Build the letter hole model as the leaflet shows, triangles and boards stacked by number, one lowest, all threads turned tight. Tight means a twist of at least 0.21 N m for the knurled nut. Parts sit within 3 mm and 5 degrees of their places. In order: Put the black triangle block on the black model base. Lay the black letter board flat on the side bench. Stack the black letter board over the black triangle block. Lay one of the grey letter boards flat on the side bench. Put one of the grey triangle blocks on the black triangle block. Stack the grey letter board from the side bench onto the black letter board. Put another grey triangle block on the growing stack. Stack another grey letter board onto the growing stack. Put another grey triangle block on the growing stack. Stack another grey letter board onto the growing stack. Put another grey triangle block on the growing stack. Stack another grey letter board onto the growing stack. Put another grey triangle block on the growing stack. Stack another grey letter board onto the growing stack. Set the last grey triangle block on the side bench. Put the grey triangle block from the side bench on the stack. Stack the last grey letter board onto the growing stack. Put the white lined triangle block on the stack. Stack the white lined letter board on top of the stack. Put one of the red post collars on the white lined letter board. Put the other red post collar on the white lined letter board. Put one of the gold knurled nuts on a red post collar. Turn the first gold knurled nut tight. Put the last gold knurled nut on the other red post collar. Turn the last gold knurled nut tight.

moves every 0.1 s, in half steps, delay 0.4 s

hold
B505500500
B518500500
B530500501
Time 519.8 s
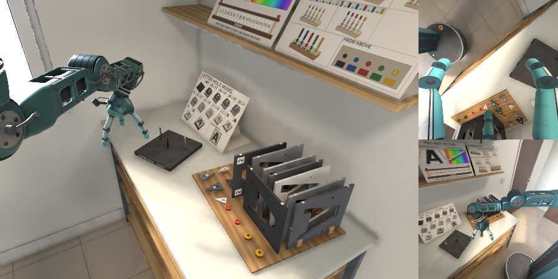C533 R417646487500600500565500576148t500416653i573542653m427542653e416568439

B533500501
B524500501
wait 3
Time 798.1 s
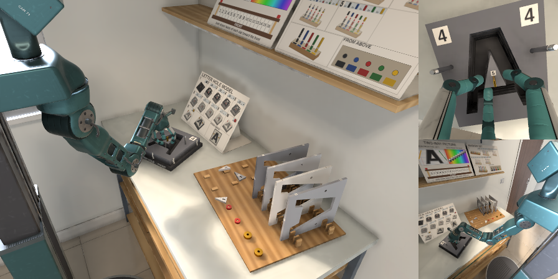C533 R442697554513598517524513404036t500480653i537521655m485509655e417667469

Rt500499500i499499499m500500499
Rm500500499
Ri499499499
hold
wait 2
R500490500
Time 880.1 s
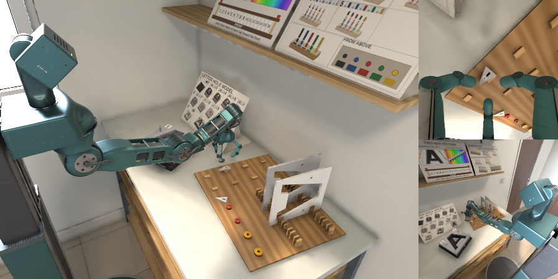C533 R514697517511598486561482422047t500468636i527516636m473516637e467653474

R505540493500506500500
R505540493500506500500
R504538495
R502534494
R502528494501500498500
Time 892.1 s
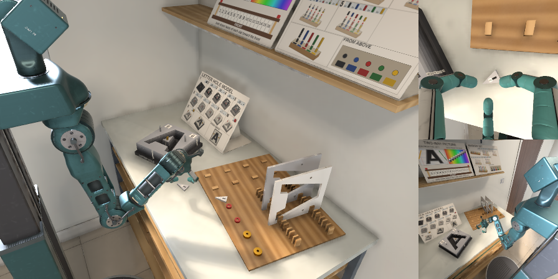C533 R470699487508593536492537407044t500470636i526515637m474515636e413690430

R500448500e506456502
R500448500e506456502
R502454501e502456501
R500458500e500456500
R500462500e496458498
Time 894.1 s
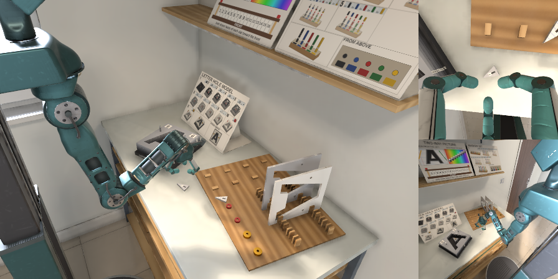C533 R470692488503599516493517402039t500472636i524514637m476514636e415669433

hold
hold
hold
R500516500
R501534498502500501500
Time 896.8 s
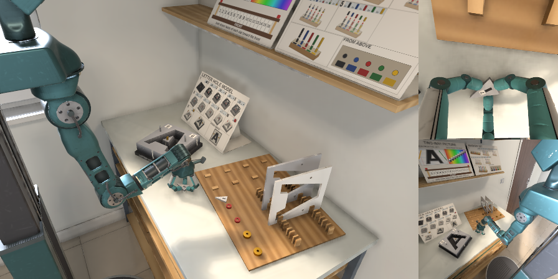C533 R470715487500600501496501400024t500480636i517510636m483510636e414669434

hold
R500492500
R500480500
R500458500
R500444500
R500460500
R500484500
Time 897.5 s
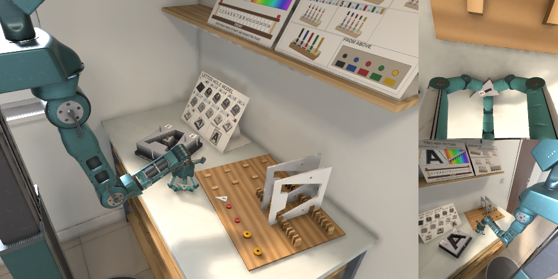C533 R470714487500600500496500400022t500480636i516509635m483510636e414669434

hold
hold
R507500509496480490500
R515498521492458477500
R521494537489434465500
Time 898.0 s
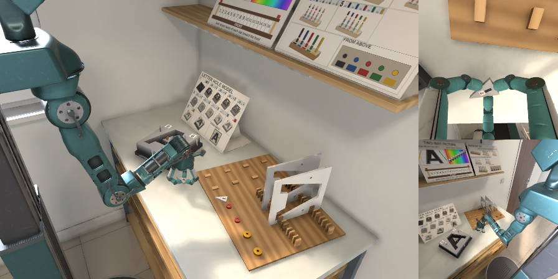C533 R470705487500600500496500400022t500480636i516509635m483510636e416669435

R525492550486414455500
R524488556484406452500
R523486558484406452500
R521486559481408453500
R518484560480408455500
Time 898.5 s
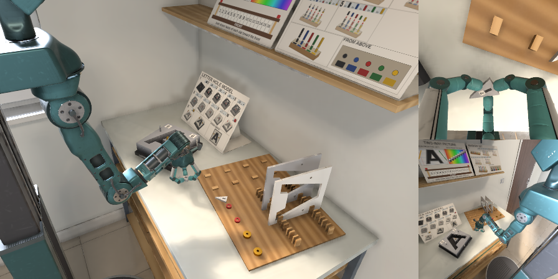C533 R473705491516599498524494403022t500480636i516509635m483510636e418668438

R513482562478408456500
R508478562477410458500
R503476564475412461500
R498474566473412460500
R493472569473412462500
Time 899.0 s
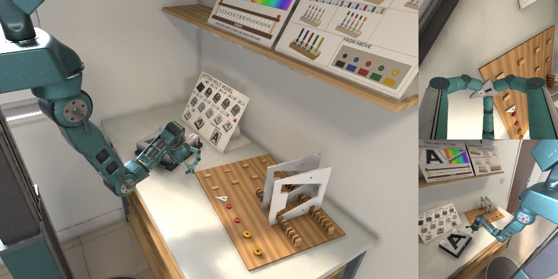C533 R480701507554583515579457456022t500480636i516509635m483510636e420666446

R487470566472414464500
R483466565469416465500m511492493
R479466560467416466500i490494494m511492493
R474466556465418470500m511492493
R468468554462418471500m511492492
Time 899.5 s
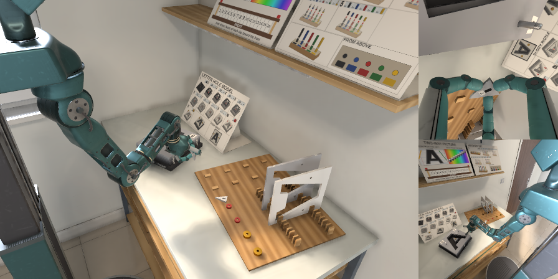C533 R480694526557568545560427533022t500480636i516509635m483510636e421663454

R462476549456420475500m511492492
R453484543453420478500m511492492
R445490538451416483500m511492492
R441496531447414486500m511492492
R438500528446410488500m511492492
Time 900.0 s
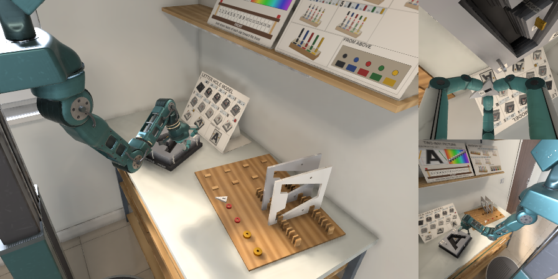C533 R473685542535571561492437577022t500480636i516509636m483510636e423658466

R438504524446408488500m511492492
R444502520452416490500m511492492
R453500515458428491500m511492492
R466498509468444493500m511492492
R476498505478460495500i491494494m511492492
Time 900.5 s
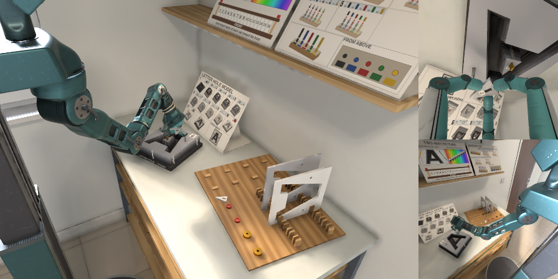C533 R458684551507592539425479563022t500480636i516509636m483510636e420648481

R488498502490478498500i491494494m511492492
Ri491494494m511492492
R501500498500500500500i491494494m511492492
Ri491494494m511492491
R500504500i491494494m511491491
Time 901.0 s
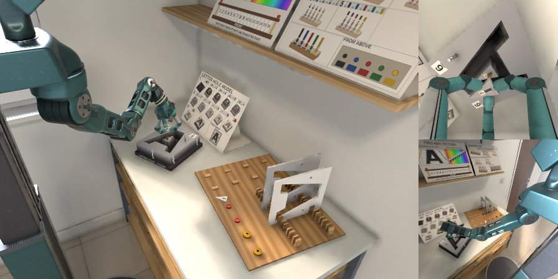C533 R446684554501600506401500511022t500480636i516509636m483510636e415641489

R500524500498500499500i491494494m511491491
R501544498i491494494m510491491
R501544498i491494494m510491491
R503532499i491494494m510491491
R502520501i491494494m510491491
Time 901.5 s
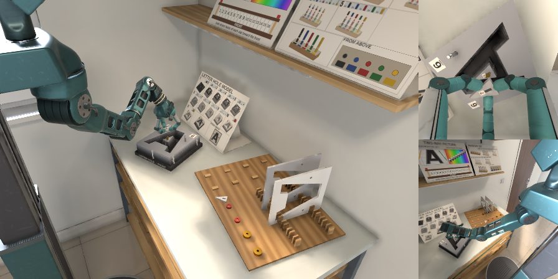C533 R446684553501600504400501508022t500480636i516509636m483510636e415641489

R500514500i491494494m510491491
R500512500i491493494m510491491
R498512499t500507496i491493494m510491491
R499510497i491493494m510491491
Ri491494494m511491491
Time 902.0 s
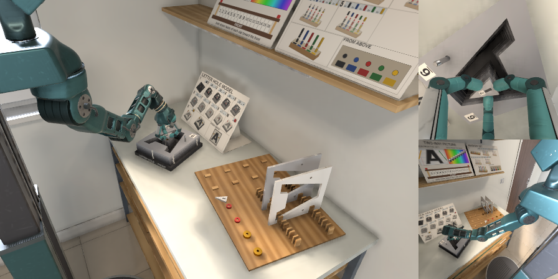C533 R446694553501600503400501508022t500480636i516509636m483510636e414642488

Ri492494495m510491492
Ri492494495m510491492
Ri492494495m510491492
R501506498i492494494m510491491
R501510498i492494494m510491491
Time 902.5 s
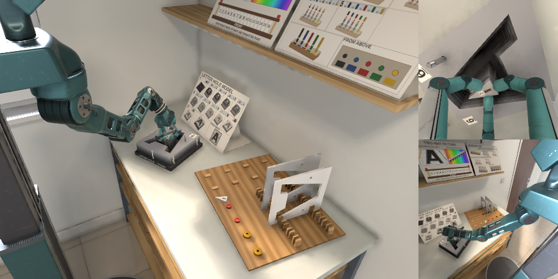C533 R446696554501600503400501508021t500480635i516509635m483510635e414642488

R502512496i492494494m510491492
R502512496i492494494m510491492
Ri492494494m510491491
Ri492494495m510491492
Ri492494495m510490492
Ri492494495m510490492
Rt500505497i494495496m508493494
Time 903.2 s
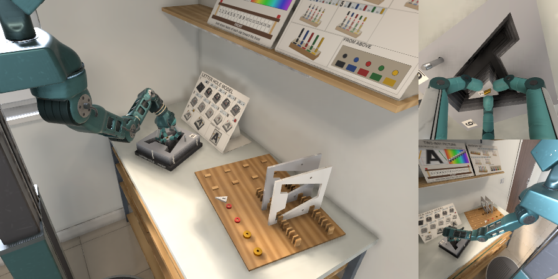C533 R446698554501600504400501508021t500480635i516509635m483510635e414643488

Rt500502499i498498499m503497498
Rt500499500i501500500m499500500
Rt500499500
R501502498t500498500i502501500m498501500
Rt500497500i503501500m498501500
Rt500496500i505503500m496502500
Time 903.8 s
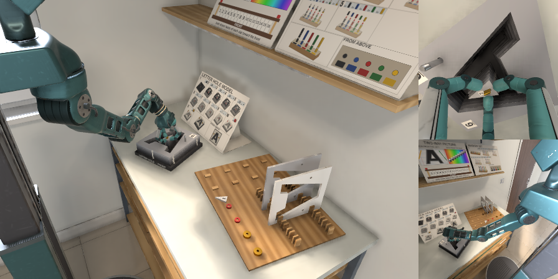C533 R446698554501600504400501508022t500480636i516509635m483510635e414643488

Ri505503501m496502501
Rm495503501
Rt500499501m498501501
hold
hold
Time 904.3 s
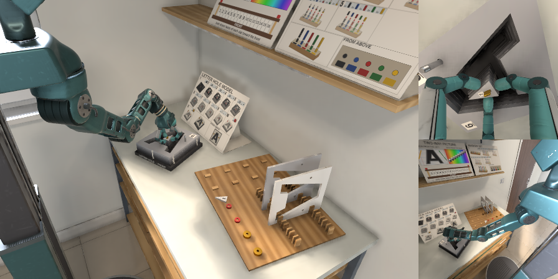C533 R446698553501600503400501508032t500475636i520512636m479512635e414643488

R500498500
R500490500
R500478500
R500460500
R500446500
R500438500
R500440500
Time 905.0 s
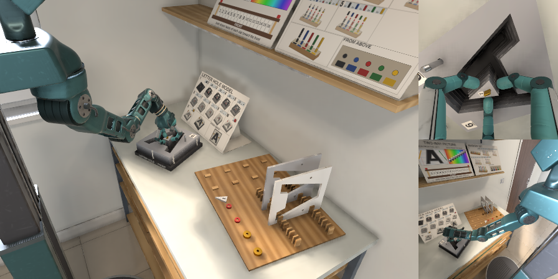C533 R446697553501600503400501508036t500474637i522513636m477513636e414643488

R500462500
hold
hold
hold
Rt500498502i502501503m499501503
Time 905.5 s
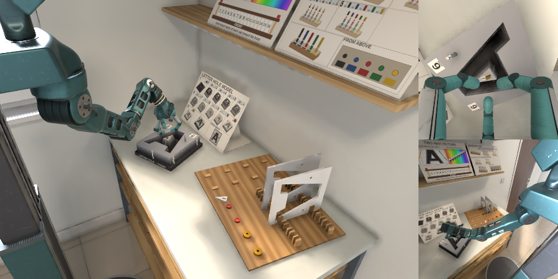C533 R446684553501600504400501508036t500474637i522513636m477513636e415641490

Rt500486511i513507511m488507511
Rt500468516i531518517m470517517
Rt500451513i541524513m459523513
Ri537521505m463521505
Rt500474499i523513499m477513499
hold
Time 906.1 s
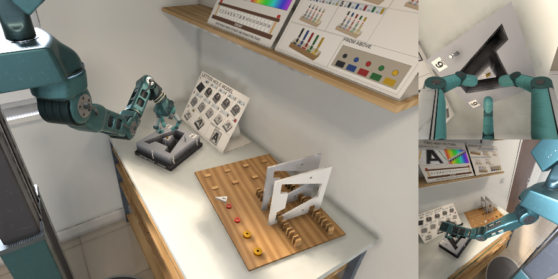C533 R446682553501600503400501508052t500466644i529517644m470517644e415641490

hold
hold
R509480495498502499500t500510500i496497500m504497500
R521460487496506498500t500514500i491495500m509495500
R555454469494514498500i491495500m509495500
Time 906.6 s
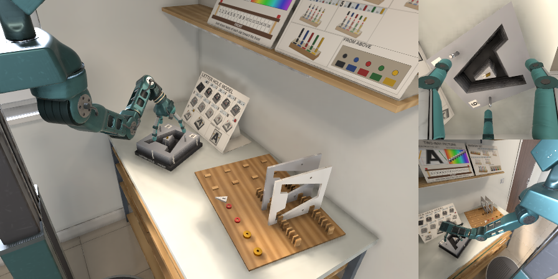C533 R446682553501600503400501508148t500416653i573542653m427542653e415641490

R586460450493522497500t500507499i491495499m509495499
R606470439493528497500t500504499i491495499m509495499
R609476438493530497500t500504500i491495500m509495500
R608480435495530496500t500505500i490494500m510494500
R603482435497528497500t500507500i490494500m511494500
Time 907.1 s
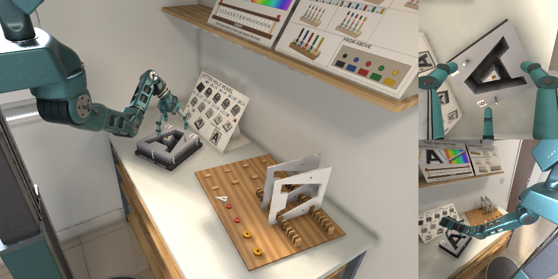C533 R454675548503600500401503515128t500430653i564537653m437537653e418639491

R602480433500528496500t500507500i490494500m510494500
R603480431502530494500t500508500i490494500m510494500
R602480428502530494500t500508500i490494500m510494500
R602478428503528493500t500508500i490494500m510494500
R601478426506526492500t500508500i490494500m510494500
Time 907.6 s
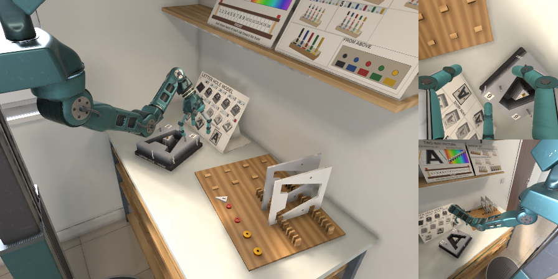C533 R486668530505600495410507543097t500439652i547527653m453527652e436635487

R596478423508526492500t500510500i489494500m511494500
R594474422508526491500t500512500i489494500m511494500
R593474420509526489500t500512500i489494500m511494500
R592474417510526487500t500512500i491495500m506496500
R592474417510524487500t500512500i495497500m505497500
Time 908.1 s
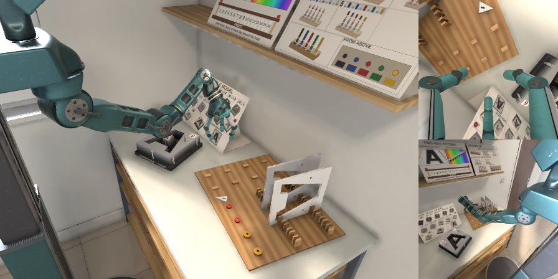C533 R511663512509600497423509564069t500451652i534520653m466520653e449631481

R588472416513524486500t500512500i497498500m504498500
R584472414513524486500t500503499i494497498m506496498
R581474411513522484500t500512495i481489491m519489491
R578476409515522485500t500504500i501500500m500500501
R568480416514520487500t500507498i494496497m506496497
